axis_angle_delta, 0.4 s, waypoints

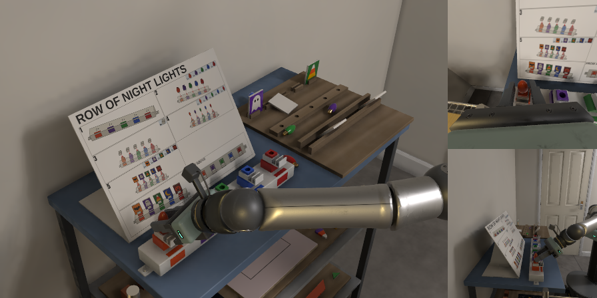R 835 349 963, 80 -22 -56, -26 -96 0, 31. Base. Camera 493 1015 1703, 24 -76 -61, -95 -30 0

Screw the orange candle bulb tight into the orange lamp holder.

position: 0.1 -0.2 0.2; rotation: 0.03 0.00 1.00 13.8
base: 0.0 0.0 0.0
